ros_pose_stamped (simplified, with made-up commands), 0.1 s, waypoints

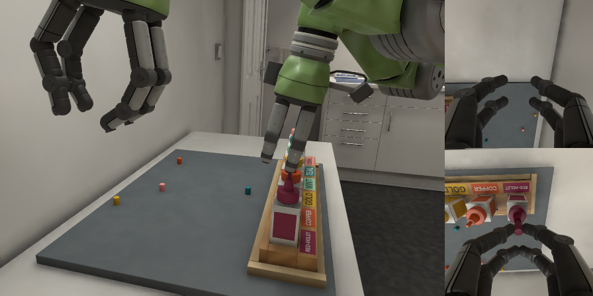R 429 192 194, 20 2 -98, 1 100 2, 8, tips 18 -12 146, 18 12 146, -18 6 144, -18 -6 144. L 596 384 296, 23 8 -97, 97 4 24, 33, tips 18 24 147, 18 -24 147, -18 -24 146, -18 24 147. Base. Camera 403 651 355, 23 -92 -31, -97 -25 2
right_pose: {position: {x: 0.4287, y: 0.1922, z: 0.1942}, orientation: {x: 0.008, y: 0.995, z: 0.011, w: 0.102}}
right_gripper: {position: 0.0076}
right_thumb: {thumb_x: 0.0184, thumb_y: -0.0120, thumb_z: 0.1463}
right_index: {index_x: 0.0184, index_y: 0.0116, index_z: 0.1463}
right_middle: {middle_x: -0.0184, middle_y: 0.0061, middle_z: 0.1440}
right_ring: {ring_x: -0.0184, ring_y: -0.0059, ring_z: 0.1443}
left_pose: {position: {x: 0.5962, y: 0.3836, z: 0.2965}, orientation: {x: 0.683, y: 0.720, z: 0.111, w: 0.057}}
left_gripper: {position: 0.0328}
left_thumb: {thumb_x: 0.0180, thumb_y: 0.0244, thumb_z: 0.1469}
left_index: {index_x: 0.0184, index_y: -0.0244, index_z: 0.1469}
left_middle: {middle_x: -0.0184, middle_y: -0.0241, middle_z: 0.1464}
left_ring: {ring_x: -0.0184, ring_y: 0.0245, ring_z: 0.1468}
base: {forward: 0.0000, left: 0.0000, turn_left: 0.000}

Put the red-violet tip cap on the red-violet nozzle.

right_pose: {position: {x: 0.4288, y: 0.1917, z: 0.1848}, orientation: {x: 0.007, y: 0.995, z: 0.011, w: 0.100}}
right_gripper: {position: 0.0000}
right_thumb: {thumb_x: 0.0184, thumb_y: -0.0029, thumb_z: 0.1427}
right_index: {index_x: 0.0184, index_y: -0.0010, index_z: 0.1409}
right_middle: {middle_x: -0.0184, middle_y: -0.0007, middle_z: 0.1410}
right_ring: {ring_x: -0.0184, ring_y: 0.0011, ring_z: 0.1412}
left_pose: {position: {x: 0.5961, y: 0.3834, z: 0.2962}, orientation: {x: 0.684, y: 0.719, z: 0.109, w: 0.057}}
left_gripper: {position: 0.0334}
left_index: {index_x: 0.0184, index_y: -0.0254, index_z: 0.1469}
left_middle: {middle_x: -0.0184, middle_y: -0.0242, middle_z: 0.1460}
left_ring: {ring_x: -0.0184, ring_y: 0.0244, ring_z: 0.1468}
